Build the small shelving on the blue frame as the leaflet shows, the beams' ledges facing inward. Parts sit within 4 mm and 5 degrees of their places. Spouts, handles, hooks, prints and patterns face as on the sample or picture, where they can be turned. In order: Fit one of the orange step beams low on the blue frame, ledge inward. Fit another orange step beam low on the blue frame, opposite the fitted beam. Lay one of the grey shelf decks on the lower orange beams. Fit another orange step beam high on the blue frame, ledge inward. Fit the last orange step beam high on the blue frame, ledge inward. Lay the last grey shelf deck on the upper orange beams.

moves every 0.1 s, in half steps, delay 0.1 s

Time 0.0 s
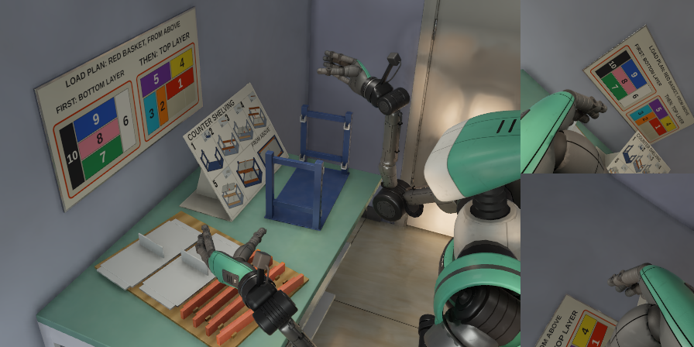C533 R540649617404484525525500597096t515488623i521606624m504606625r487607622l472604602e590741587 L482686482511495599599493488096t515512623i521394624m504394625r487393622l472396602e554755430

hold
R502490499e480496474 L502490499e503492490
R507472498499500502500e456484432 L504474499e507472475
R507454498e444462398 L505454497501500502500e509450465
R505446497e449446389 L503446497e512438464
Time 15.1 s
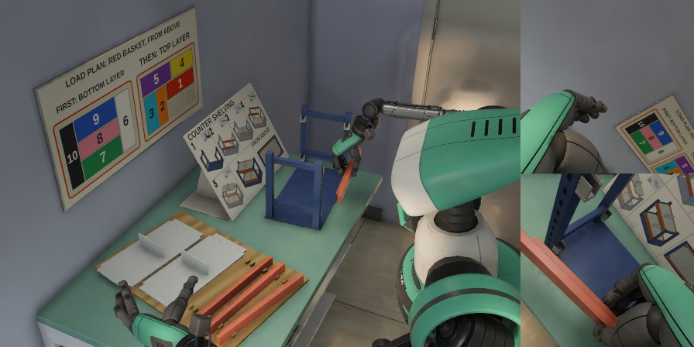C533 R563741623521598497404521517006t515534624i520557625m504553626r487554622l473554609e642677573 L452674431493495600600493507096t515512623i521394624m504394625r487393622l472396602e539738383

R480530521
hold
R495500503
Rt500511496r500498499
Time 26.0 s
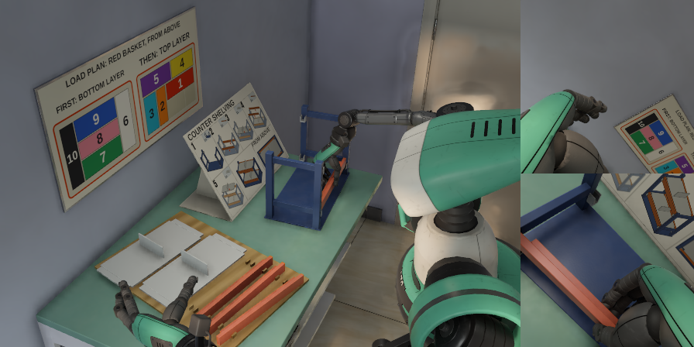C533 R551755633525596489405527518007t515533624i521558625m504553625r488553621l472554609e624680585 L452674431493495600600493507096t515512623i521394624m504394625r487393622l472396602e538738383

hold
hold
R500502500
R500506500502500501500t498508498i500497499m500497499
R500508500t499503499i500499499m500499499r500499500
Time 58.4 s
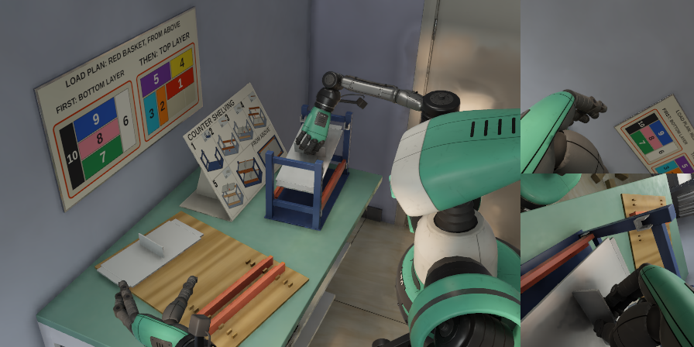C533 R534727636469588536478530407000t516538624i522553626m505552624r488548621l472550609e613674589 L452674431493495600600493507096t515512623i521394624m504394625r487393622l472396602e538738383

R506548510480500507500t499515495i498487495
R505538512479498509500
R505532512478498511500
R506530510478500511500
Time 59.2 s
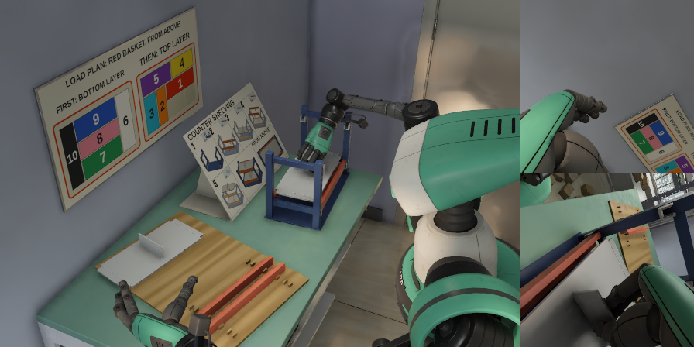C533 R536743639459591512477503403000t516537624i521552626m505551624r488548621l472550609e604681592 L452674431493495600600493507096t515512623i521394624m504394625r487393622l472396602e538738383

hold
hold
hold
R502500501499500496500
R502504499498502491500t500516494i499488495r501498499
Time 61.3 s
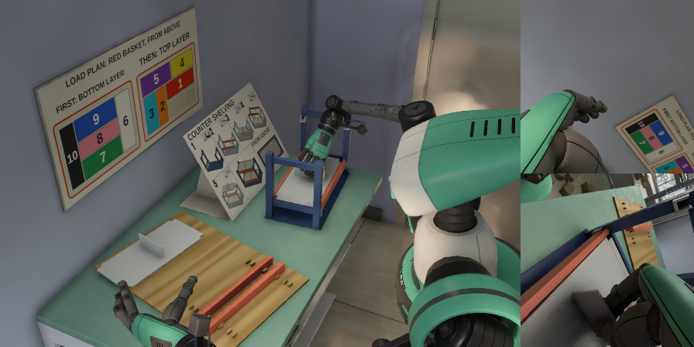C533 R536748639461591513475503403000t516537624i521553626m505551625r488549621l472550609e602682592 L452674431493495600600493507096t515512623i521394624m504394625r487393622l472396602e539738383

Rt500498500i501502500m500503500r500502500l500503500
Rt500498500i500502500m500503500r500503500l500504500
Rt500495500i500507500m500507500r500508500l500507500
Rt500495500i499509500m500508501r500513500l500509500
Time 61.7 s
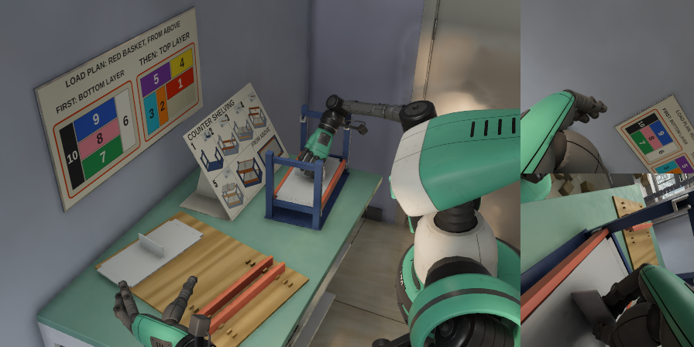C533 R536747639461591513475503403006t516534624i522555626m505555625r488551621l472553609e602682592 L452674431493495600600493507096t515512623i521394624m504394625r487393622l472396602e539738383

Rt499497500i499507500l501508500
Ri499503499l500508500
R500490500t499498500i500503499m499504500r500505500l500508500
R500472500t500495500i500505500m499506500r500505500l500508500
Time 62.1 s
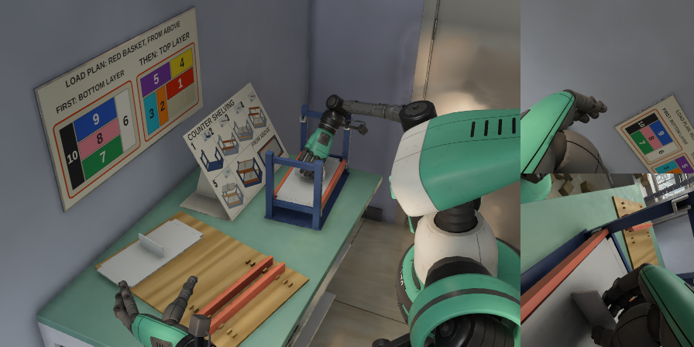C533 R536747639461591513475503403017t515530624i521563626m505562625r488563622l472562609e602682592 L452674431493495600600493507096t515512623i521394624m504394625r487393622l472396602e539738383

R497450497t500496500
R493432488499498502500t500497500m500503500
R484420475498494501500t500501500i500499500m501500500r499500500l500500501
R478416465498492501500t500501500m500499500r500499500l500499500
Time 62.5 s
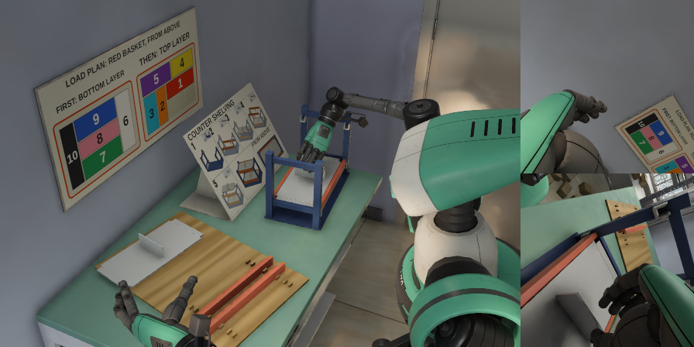C533 R535739638460591513475503403026t515526624i521568626m504568625r488568622l472570609e604681591 L452674431493495600600493507096t515512623i521394624m504394625r487393622l472396602e539738383

R470414457498490501500m500499500l500499500
R465410451497488503500
R462410442497486503500
R458418433497482503500
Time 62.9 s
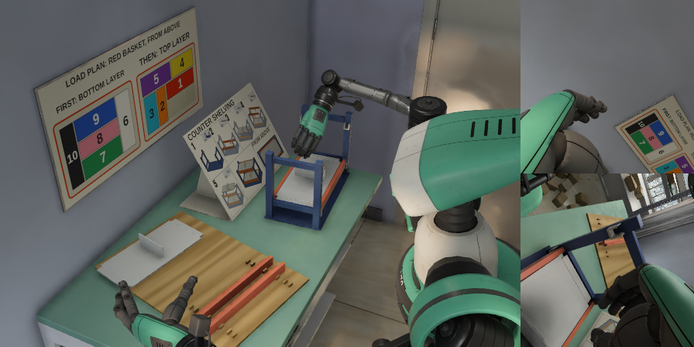C533 R528719628458590508483500401024t515527624i521566626m504567625r488567621l472569609e606678591 L452674431493495600600493507096t515512623i521394624m504394625r487393622l472396602e539738383

R457432422499480504500
R453448413499476504500
R453468405501474504500
R455490399503472505500
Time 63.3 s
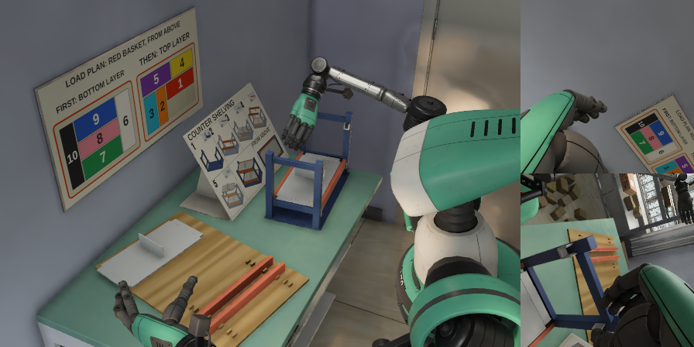C533 R520707614455589502495500400024t515527624i521566626m504567625r488567621l472569609e604679591 L452674431493495600600493507096t515512623i521394624m504394625r487393622l472396602e538738383

R458508395505472503500
R460520394506470502500
R460526394506470500500
R462530395509468496500
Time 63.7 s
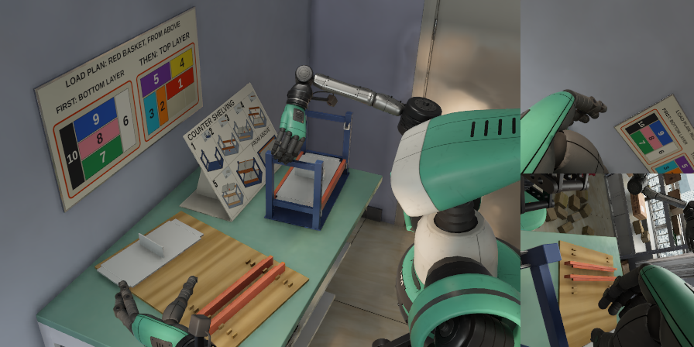C533 R511708593454589496515503401024t515527624i521566626m504567625r488567621l472569609e601680592 L452674431493495600600493507096t515512623i521394624m504394625r487393622l472396602e538738383

R464532395510468494500
R466534396511468490500
R466538396511468489500
R466540396512466487500
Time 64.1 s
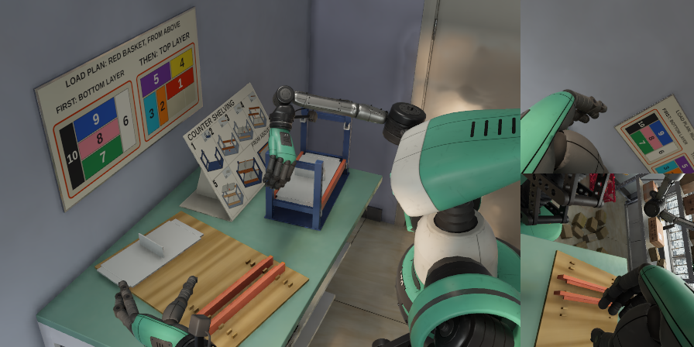C533 R503714571459591492536509407024t515527624i521566626m504567625r488567621l472569609e590684592 L452674431493495600600493507096t515512623i521394624m504394625r487393622l472396602e538738383

R468542396512466487500
R470542397512466485500e401528474
R469546399510466484500e398530462
R467550400511468482500e397530452
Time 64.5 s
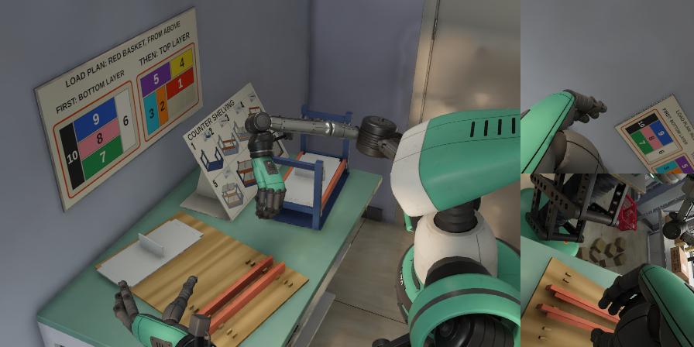C533 R497723550471595492558511419024t515527624i521566626m504567625r488567621l472569609e571692589 L452674431493495600600493507096t515512623i521394624m504394625r487393622l472396602e538738383

R466558404509468482500e398532442
R466566410511470480500e400530432
R467570421512474478500e410530426
R469572432511478480500e421522423
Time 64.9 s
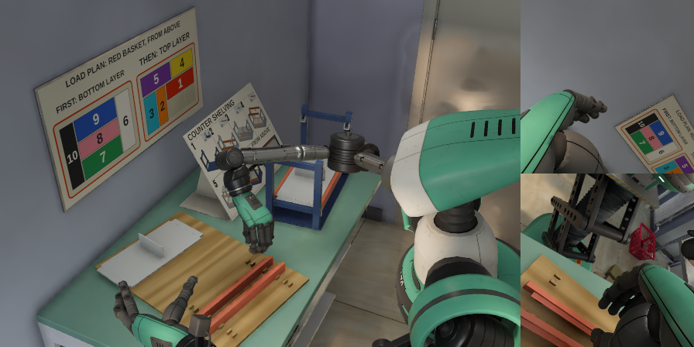C533 R490735531486599494576507435024t515527624i521566626m504567625r488567621l472569609e550698578 L452674431493495600600493507096t515512623i521394624m504394625r487393622l472396602e538738383

R477568448509484484500e442510437
R484554467505490491500e464502457
R493534486503494497500e481502478
R497514495501498498500
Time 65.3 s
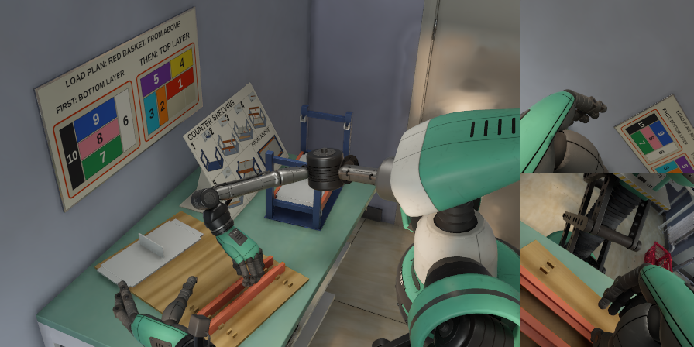C533 R486749520499600499584500445024t515527624i521566626m504567625r488567621l472569609e537701565 L452674430493495600600493507096t515512623i521394624m504394625r487393622l472396602e539738383

hold
hold
hold
R502514501
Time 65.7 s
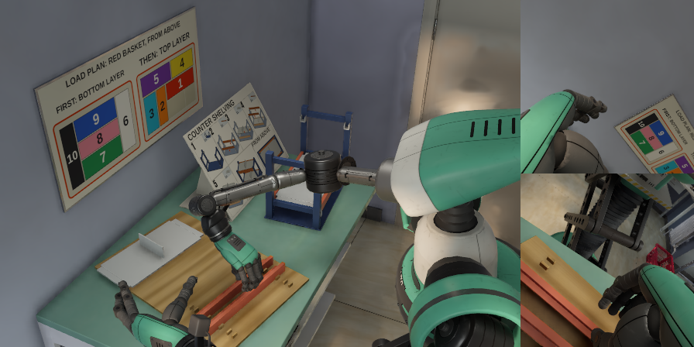C533 R485751519500600499584500446024t515527624i521566626m504567625r488567621l472569609e536701563 L452674431493495600600493507096t515512623i521394624m504394625r487393622l472396602e538738383

R502528501
R502538501
R499538502499500502500
R500538500
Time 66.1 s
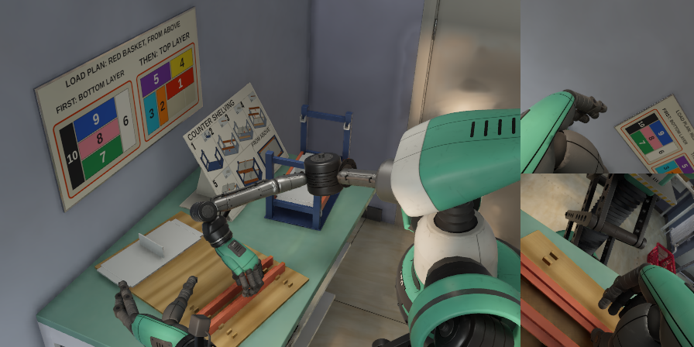C533 R486758519499600499584500446024t515527624i521566626m504567625r488567621l472569609e537704563 L452674431493495600600493507096t515512623i521394624m504394625r487393622l472396602e538738383

R500534500
R500528500
R500524500t500503500i500496500m500497500r500497500l500497500
R501514498t500505500i500494500m500495500r500495500l500495500
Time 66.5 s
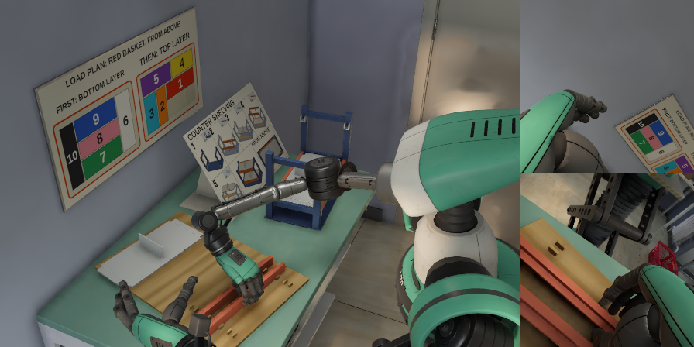C533 R486764519499600499584500446023t515528624i521565626m504566625r488566622l472569609e537706562 L452674431493495600600493507096t515512623i521394624m504394625r487393622l472396602e538738383

R502504499i500494500m500495500l500495500
R502500499t500504500i500498500m500495500r500495500l500495500
R502498499t500499500m500495500r500495500l500495500
R502500499m500495500r500495500l500495500
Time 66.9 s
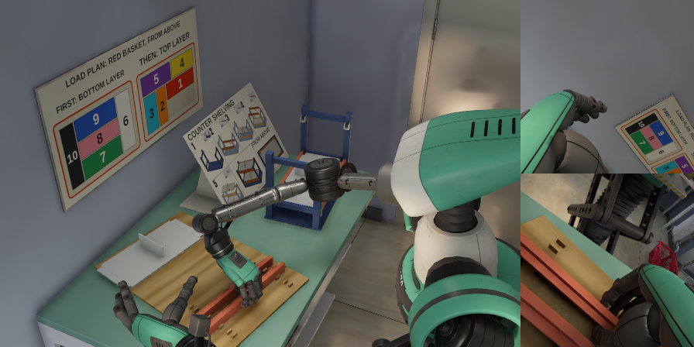C533 R486765519499600499584500446015t515530625i521562626m504560626r488560622l472562609e537707562 L452674430493495600600493507096t515512623i521394624m504394625r487393622l472396602e538738383

R502500499t500499500m500494500r500495500l500495500
R502500499t500507498i500496499m500500499r500496500l500496500
Rt501513497i499494498m500500499
Rt501517495i499492497m500499498
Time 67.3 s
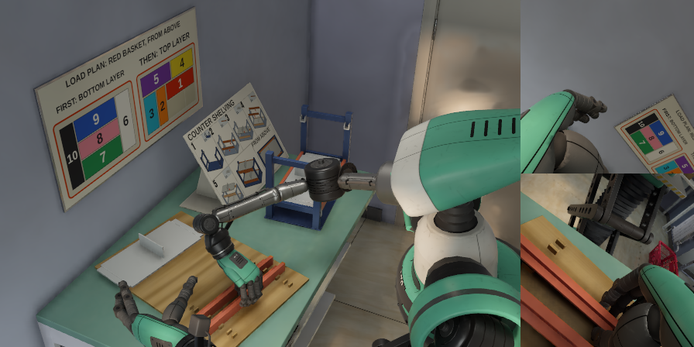C533 R486765519499600499584500446014t515530624i521560626m504558626r488555622l472557609e537707562 L452674431493495600600493507096t515512623i521394624m504394625r487393622l472396602e538738383

Rt501514496m500497498r500497499
Rt500511497m500496498r500496498
R500492500
R500482500i500492498
R500466500
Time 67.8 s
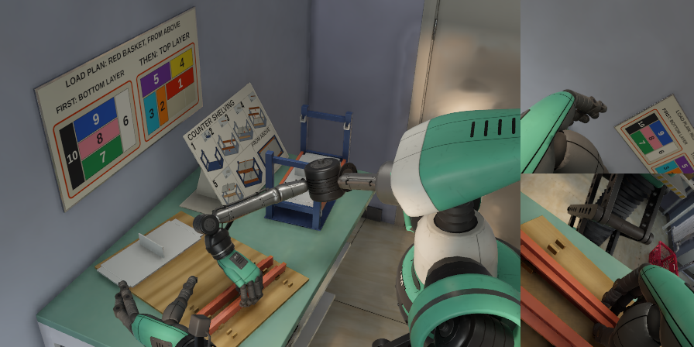C533 R486764519499600499584500446011t515533624i521560625m504558625r487556622l472556609e538706562 L452674431493495600600493507096t515512623i521394624m504394625r487393622l472396602e538738383

R500450500e497476510
R500444500
R500452500
R500466500
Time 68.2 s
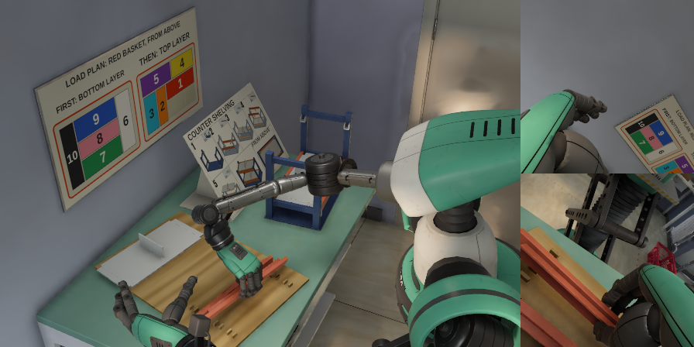C533 R486756519499600499584501446008t515535623i521559625m504557624r487554621l472556609e537703564 L452674431493495600600493507096t515512623i521394624m504394625r487393622l472396602e538738383

hold
hold
hold
hold
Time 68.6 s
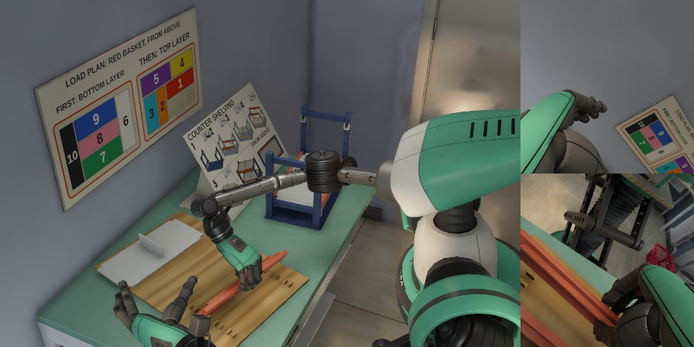C533 R486752519499600499584500446008t515535624i521559625m504557624r487554621l472556609e537702564 L452674431493495600600493507096t515512623i521394624m504394625r487393622l472396602e538738383

hold
R502492509500506500500
R503482521500514500500
R504472538499524502500
R505466551501532502500
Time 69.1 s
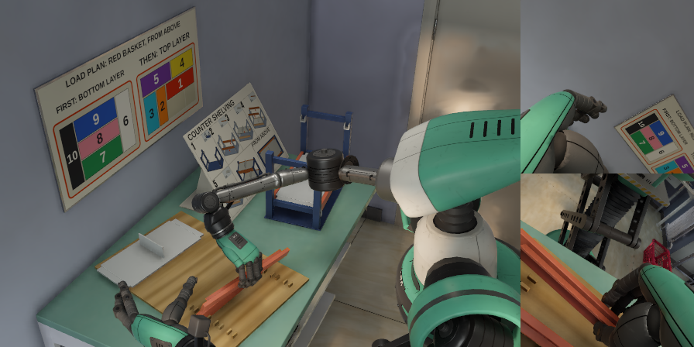C533 R486749522498600499579501439008t515535624i521559625m504557624r487554621l472556609e540701567 L452674430493495600600493507096t515512623i521394624m504394625r487393622l472396602e538738383

R507460560501536502500
R508456562500540500500
R508456562499540502500
R508458562499540502500e549476542
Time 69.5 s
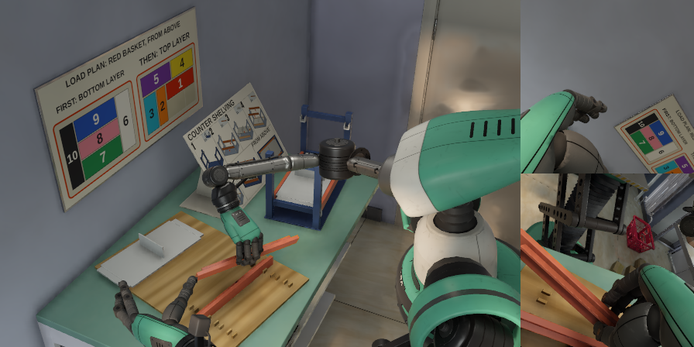C533 R488741535497600500560501420008t515535624i521559625m504557624r487554621l472556609e549698576 L452674431493495600600493507096t515512623i521394624m504394625r487393622l472396602e538738383

R508458562499540502500t499508497i500492497r501497499l500499500
R509456560499540502500
R509456560499540502500
R509458560499540504500
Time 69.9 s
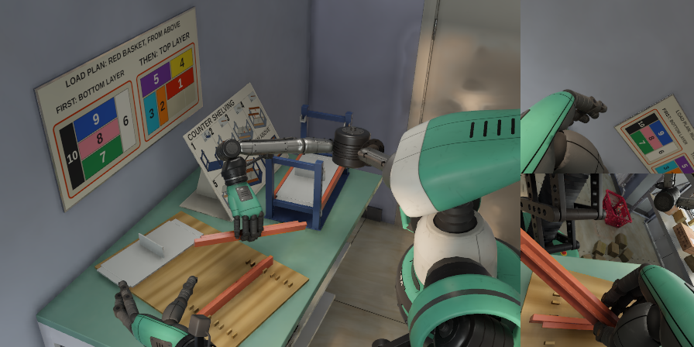C533 R489734546496600500539502408008t515535623i521558625m504557624r488554621l472555609e556694582 L452674431493495600600493507096t515512623i521394624m504394625r487393622l472396602e538738383

R509460560499540504500
R511458561499540504500
R511458561497540503500
R511460561497540503500
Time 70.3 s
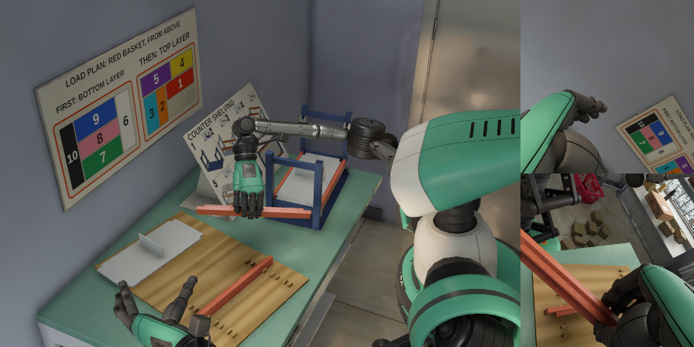C533 R491724560493600500508501400008t515535623i521558625m504556624r488554621l472555609e569690588 L452674431493495600600493507096t515512623i521394624m504394625r487393622l472396602e538738383

R511462559497540503500
R512460557497540503500
R512460557495538505500
R512462557495538505500
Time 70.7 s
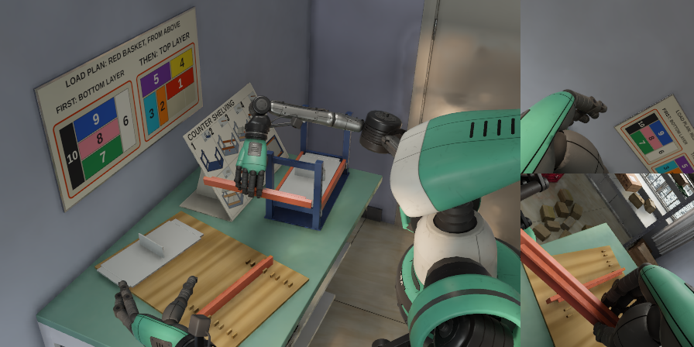C533 R493717570491600500483499401008t515535623i521558625m504556624r488554621l472555609e576688591 L452674431493495600600493507096t515512623i521394624m504394625r487393622l472396602e538738383

R514464557495540505500
R516464556495540505500
R516464556494540507500
R516466556494538507500
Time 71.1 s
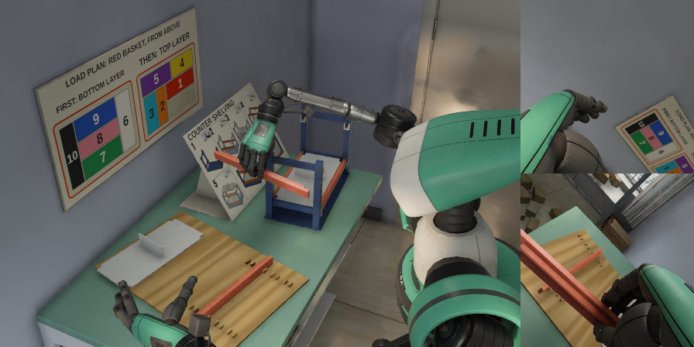C533 R496710582487599499457493410008t515535623i521558625m504556624r488554621l472555609e586685592 L452674431493495600600493507096t515512623i521394624m504394625r487393622l472396602e538738383

R516466556495538505500
R518468557495538505500
R517468559494540507500
R519470559494540507500
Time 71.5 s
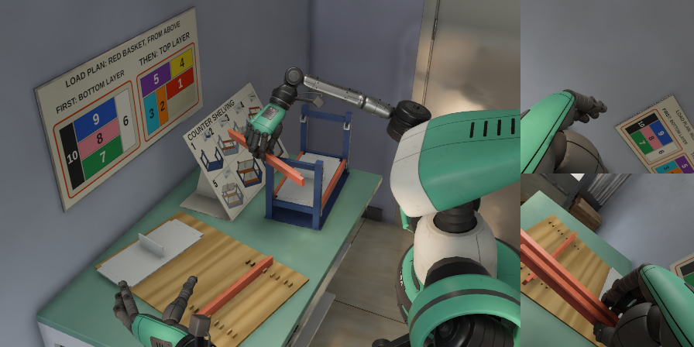C533 R499703595482598499433487427008t515535623i521558625m504556624r488554621l472555609e597682592 L452674431493495600600493507096t515512623i521394624m504394625r487393622l472396602e538738383

R519470559494540507500
R521472560496538507500
R521474560496538507500e539496494
R523476562495538509500
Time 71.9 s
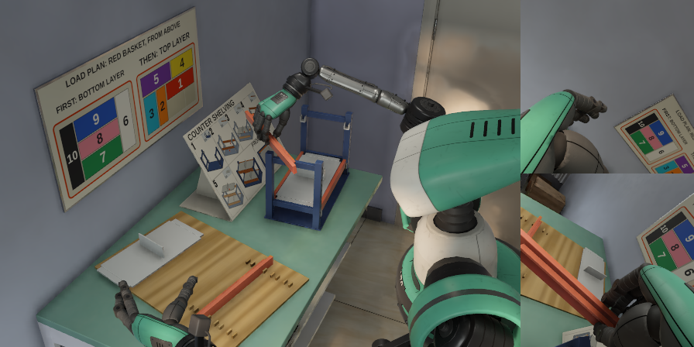C533 R503698606478597500418481446008t515535623i521558625m504556624r488554621l472555609e604680592 L452674431493495600600493507096t515512623i521394624m504394625r487393622l472396602e538738383

R523478562495540509500
R525482563497540510500
R527482563497538510500
R527484563497538512500
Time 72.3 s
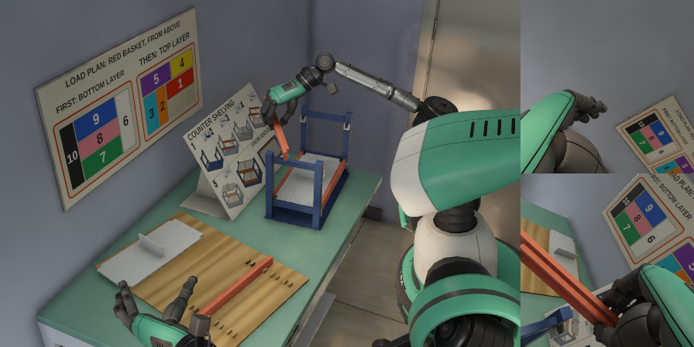C533 R508693620471596505407473473008t515534623i521558625m504556624r488554621l472555609e613678589 L452674431493495600600493507096t515512623i521394624m504394625r487393622l472396602e538738383

R526486565497538512500
R526492565497538512500
R527498567495536511500
R529508568494536513500
